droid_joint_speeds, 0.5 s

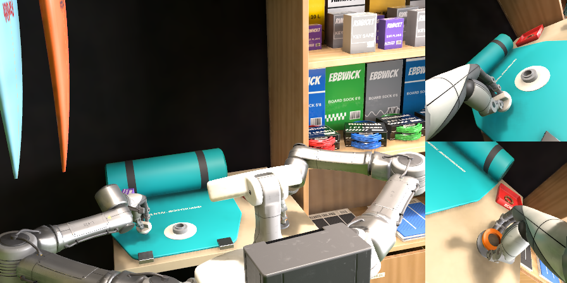R joints 78 79 -67 111 -111 70 -121, 609 -280 24, 0 -1 -100, 100 -8 0, 49, tips 13 18 134, 25 83 136, 7 83 136, -11 78 132. L joints 80 72 -78 118 55 -38 52, 696 177 65, 24 -14 -96, -82 51 -28, 9, tips 16 -36 134, 27 -60 136, 7 -63 136, -11 -47 60. Torso joints 457. Base. Camera -758 349 863, 90 -27 -34, -31 -95 -7

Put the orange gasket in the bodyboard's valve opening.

[0.15, -0.13, 0.06, -0.02, 0.01, 0.14, 0.05, 0.52, -0.001, -0.007, 0.001, 0.000, 0.004, -0.001, -0.002, 0.002, 0.001, 0.000, 0.000, 0.000, 0.00, 0.00, 0.00, 0.00, 0.00, 0.00, 0.00, 1.00, 0.000, 0.000, 0.000, 0.000, 0.000, 0.000, 0.000, 0.000, 0.000, 0.000, 0.000, 0.000, 0.000, 0.000, 0.000, 0.000]
